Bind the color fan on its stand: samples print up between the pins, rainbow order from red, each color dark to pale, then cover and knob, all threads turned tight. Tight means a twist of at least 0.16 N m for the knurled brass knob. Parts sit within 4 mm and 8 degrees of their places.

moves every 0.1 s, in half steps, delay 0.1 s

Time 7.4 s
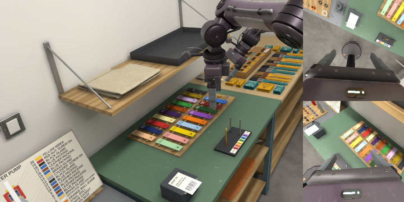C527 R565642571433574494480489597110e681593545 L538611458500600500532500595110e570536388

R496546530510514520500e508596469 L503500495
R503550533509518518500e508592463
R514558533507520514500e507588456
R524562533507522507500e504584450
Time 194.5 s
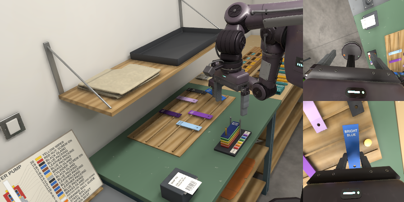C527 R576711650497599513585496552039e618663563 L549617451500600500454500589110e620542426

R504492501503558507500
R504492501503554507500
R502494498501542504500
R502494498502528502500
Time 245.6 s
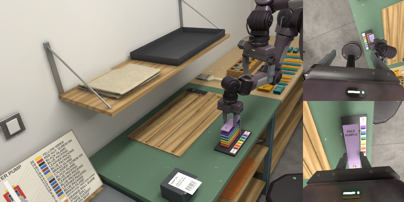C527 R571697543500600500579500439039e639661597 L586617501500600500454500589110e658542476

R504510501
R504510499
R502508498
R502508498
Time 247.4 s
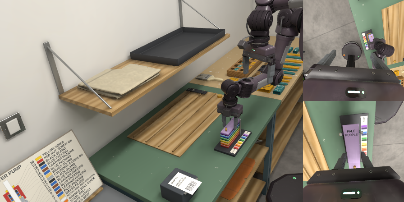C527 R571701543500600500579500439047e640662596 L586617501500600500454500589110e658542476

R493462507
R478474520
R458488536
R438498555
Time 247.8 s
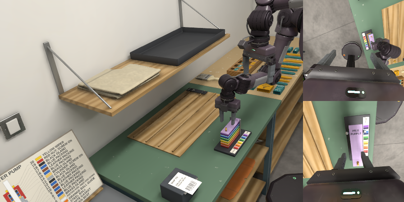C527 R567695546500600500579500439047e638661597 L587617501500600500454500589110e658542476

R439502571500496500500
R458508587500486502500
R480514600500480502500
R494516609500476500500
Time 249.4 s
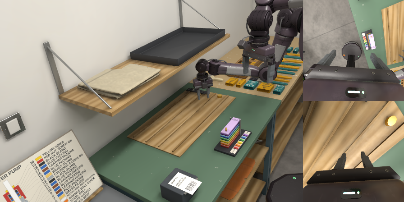C527 R553708641500600500598500518047e638661608 L586617501500600500454500589110e658542476

R499502618500448502500
R499502618502448502500
R499500616502448500500
R499500614502450500500
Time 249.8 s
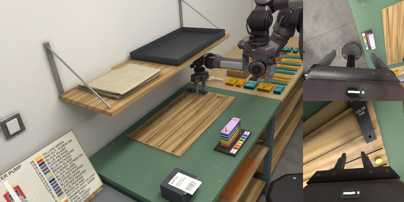C527 R552709667500600499583500555047e630656618 L586617501500600500454500589110e658542475

R500500602502456500500e468448579
R501500576502466500500e474452568
R501498547500478500500
R502498519
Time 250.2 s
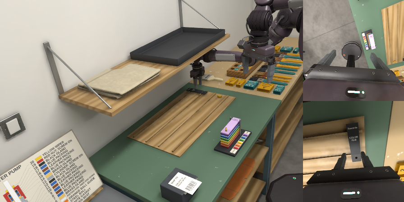C527 R551710688500600500563500578047e623646634 L586617501500600500454500589110e658542475

R504496503502498502500
hold
hold
R502520498500500500500
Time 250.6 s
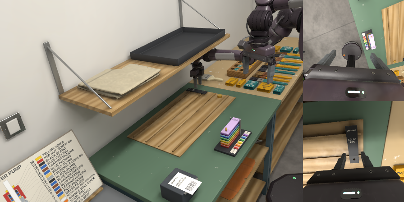C527 R551710689499600500561500579047e623645636 L586617500500600500454500589110e658542475

R502544498
R504550499
R502540498
R503522496
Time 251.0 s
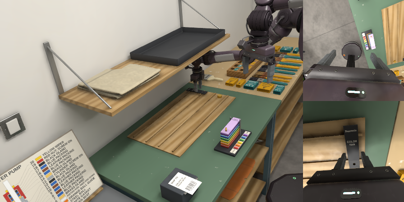C527 R551719689500600500561500579047e622643637 L586617501500600500454500589110e658542475

hold
hold
hold
hold
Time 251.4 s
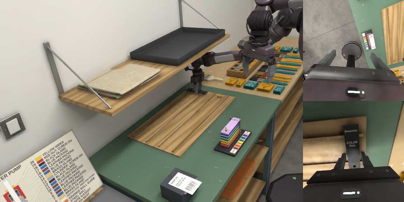C527 R551721689500600500561500579047e622642638 L587617501500600500454500589110e658542475

hold
R505496497
hold
R505496497
hold
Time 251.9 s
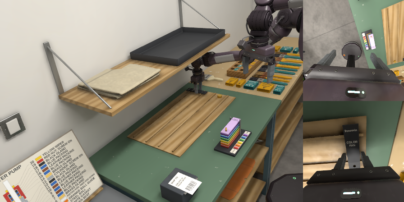C527 R551721689500600500561500579047e622643638 L586617501500600500454500589110e658542475

hold
R502496498500500500460
R502496498500500500460
R502496498500500500460
hold
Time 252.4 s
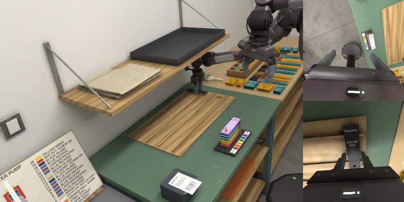C527 R551721689500600500561500579047e622643638 L586617501500600500454500589110e658542475

hold
R505498497500500500490
R505494497500500500490
R505472497500500500490
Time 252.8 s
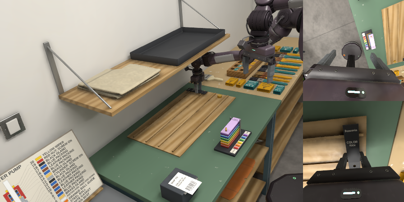C527 R551721688500600500561500579039e622643638 L586617501500600500454500589110e658542475

R504452493500504500500
R506456473500514500500
R510472451500526500500
R515482426500542500500
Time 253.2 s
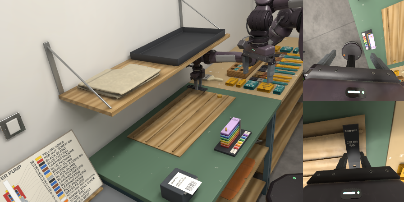C527 R552713685500600500567500574039e624646634 L586617501500600500454500589110e658542475

R517488406500556500500
R518490393500560500500
R516490391500562500500
R518490393498562500500
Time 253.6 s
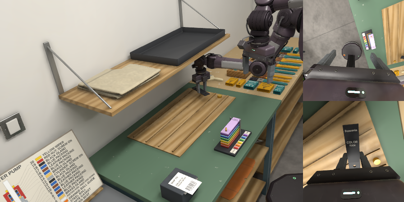C527 R555710664500600501591500541039e631657619 L586617501500600500454500589110e658542475

R518488393498562500500
R516484389500558500500
R519480384500552500500
R520472382500544500500
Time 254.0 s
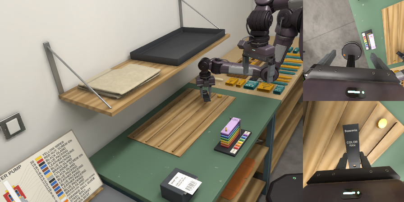C527 R558707640500600501600500496039e641662608 L586617501500600500454500589110e658542476

R520464382500534500500
R518460383498528500500
R517460385498526500500e512502492
R517460385500526500500
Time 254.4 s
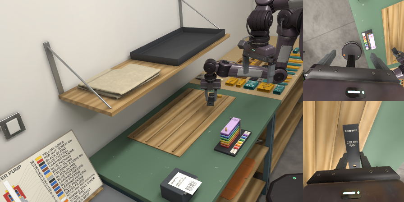C527 R561700613500600500595500470039e650663606 L587617501500600500454500589110e658542476

R518460383500526500500
R519466384498524500500
R520474382498520500500
R518484381500516500500
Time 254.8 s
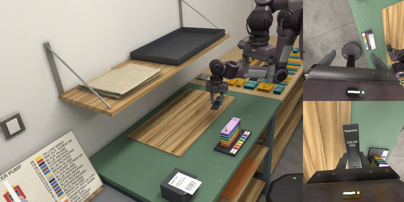C527 R565692587500600500588500453039e650663606 L586617501500600500454500589110e658542476

R516492379500514500500
R519498377500514502500
R518498379500512502500
R516498393498510500500
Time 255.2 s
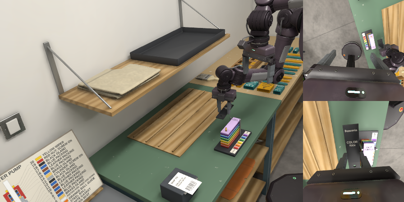C527 R569691560500600501582501443039e644663604 L586617501500600500454500589110e658542476

R512500409498508500500
R510506439500506502500
R506512471
R504510493
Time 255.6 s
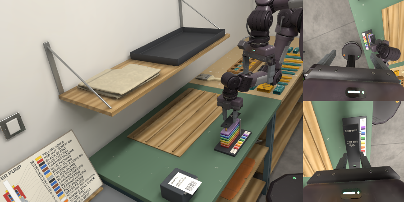C527 R571692543500600501579501439039e639661597 L586617500500600500454500589110e658542476

R502502498498500500500
hold
hold
hold
hold
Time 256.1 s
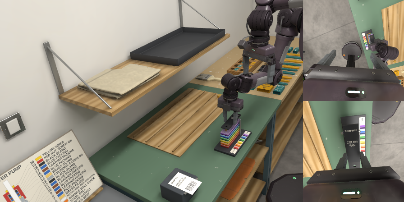C527 R571693543500600500579500439039e639661596 L587617501500600500454500589110e658542476

R502500502
hold
hold
R502498500
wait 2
R502500498
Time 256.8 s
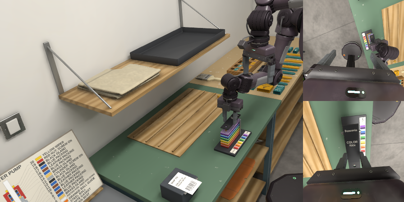C527 R571694543500600500579500439039e639661596 L587617501500600500454500589110e658542476

R502502500
R502504500
R502508500
R502510498
